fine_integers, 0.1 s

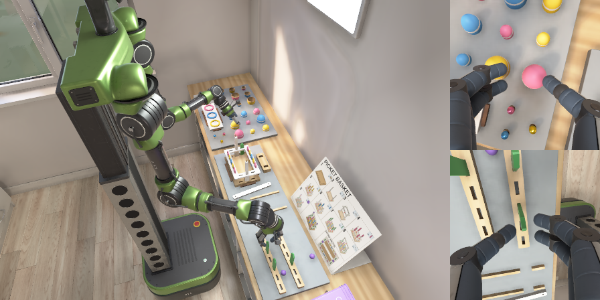R 435 -425 894, -12 -2 -99, -99 0 12, 21, tips 0 -20 145, 12 19 147, -12 19 147. L 530 366 905, 45 18 -87, 16 -98 -12, 43, tips 0 31 145, 12 -30 146, -12 -29 146. Base. Camera 178 -983 2070, 13 69 -71, 96 -26 -7
43534,-42510,89352,21561,-21454,-1164,2150,0,-1956,14506,1151,1901,14690,-1152,1905,14663,53014,36592,90456,-28904,-1843,-7094,4343,0,3089,14533,1151,-3002,14627,-1151,-2926,14613,0,0,0

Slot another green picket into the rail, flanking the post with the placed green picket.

43473,-42590,87876,21492,-21474,-1074,2163,0,-2009,14503,1151,1912,14686,-1151,1831,14657,53003,36630,90447,-28905,-1845,-7089,4369,0,3118,14500,1151,-3037,14634,-1151,-2937,14607,13,13,3
